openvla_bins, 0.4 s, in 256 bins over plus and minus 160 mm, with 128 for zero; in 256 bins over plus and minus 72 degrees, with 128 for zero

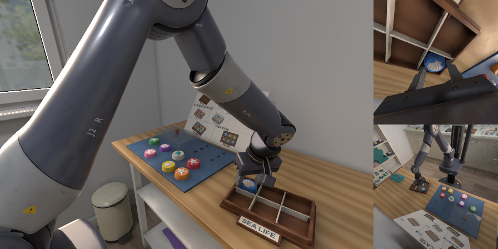R 193 178 535, -2 76 65, -99 7 -12, 53. Base. Camera 388, -3 -94 -33

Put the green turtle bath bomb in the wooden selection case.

110 91 132 128 128 128 155 128 128 128
